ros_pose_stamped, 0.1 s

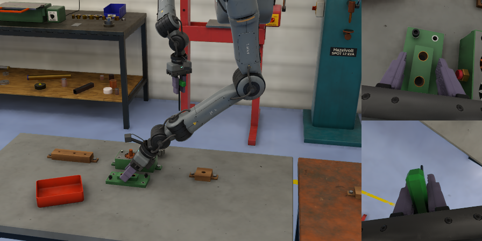R 225 -208 221, 0 0 -100, 85 52 0, 22. L 409 164 32, 62 -11 -78, -17 -99 0, 52. Base. Camera 165 1769 971, 3 -91 -41, -100 -3 0
right_pose: {position: {x: 0.2250, y: -0.2084, z: 0.2212}, orientation: {x: 0.489, y: 0.873, z: 0.001, w: 0.000}}
right_gripper: {position: 0.0216}
left_pose: {position: {x: 0.4086, y: 0.1637, z: 0.0324}, orientation: {x: 0.939, y: -0.081, z: 0.332, w: 0.028}}
left_gripper: {position: 0.0518}
base: {forward: 0.0000, left: 0.0000, turn_left: 0.000}

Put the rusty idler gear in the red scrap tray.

right_pose: {position: {x: 0.2251, y: -0.2084, z: 0.2218}, orientation: {x: 0.489, y: 0.873, z: 0.001, w: 0.000}}
right_gripper: {position: 0.0004}
left_pose: {position: {x: 0.4081, y: 0.1639, z: 0.0325}, orientation: {x: 0.940, y: -0.081, z: 0.332, w: 0.027}}
base: {forward: 0.0000, left: 0.0001, turn_left: 0.000}
